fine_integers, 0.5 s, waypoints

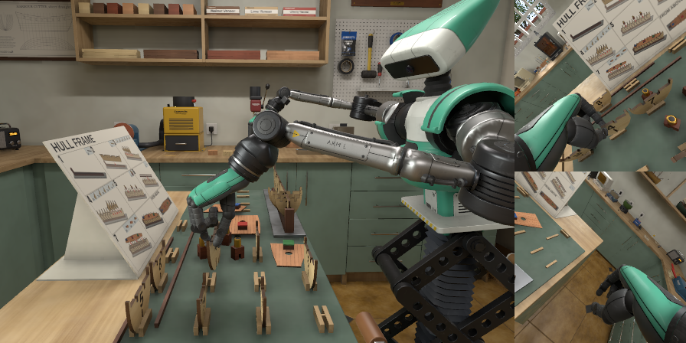R 547 -438 173, 0 0 -100, 96 28 0, 5, tips 15 33 124, 16 61 125, 6 43 74, -10 40 66, -22 39 60. L 566 393 96, 0 0 -100, -100 -7 0, 0, tips 15 -39 124, 16 -54 125, 7 -44 66, -10 -40 59, -21 -40 53. Base. Camera 442 970 335, 8 -98 -19, -100 -8 1
54682,-43819,17279,18790,25151,-30,466,1481,3276,12409,1589,6135,12521,647,4348,7385,-995,4014,6619,-2155,3904,5970,56559,39338,9646,-22978,21365,-10,0,1482,-3875,12403,1637,-5356,12518,661,-4411,6597,-952,-4023,5851,-2128,-4039,5306,0,0,0

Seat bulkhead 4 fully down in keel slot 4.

54657,-43845,17292,18791,25152,-26,480,1516,3209,12412,1540,6099,12459,644,4352,7399,-997,4021,6565,-2135,3906,5973,53858,30084,13067,-18954,24895,-247,25,1604,-5052,12007,1833,-4198,12114,663,-4515,6297,-1054,-4174,5655,-2128,-4139,5106,6,16,2
